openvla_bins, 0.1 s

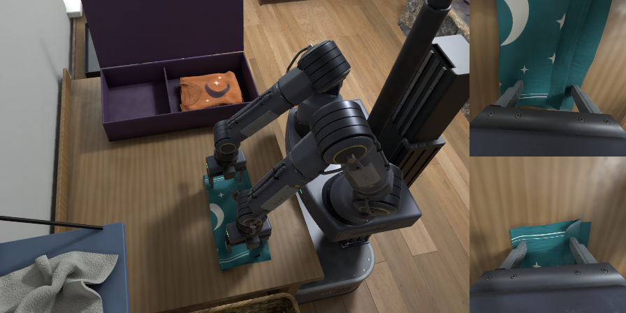R -28 75 1198, -3 57 82, 96 -21 18, 81. L 34 247 1080, -2 57 82, 96 -22 18, 92. Base. Camera 1040, 3 -57 -82

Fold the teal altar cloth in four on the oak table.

128 128 128 128 128 128 189 128 128 128 128 128 128 190 128 128 128
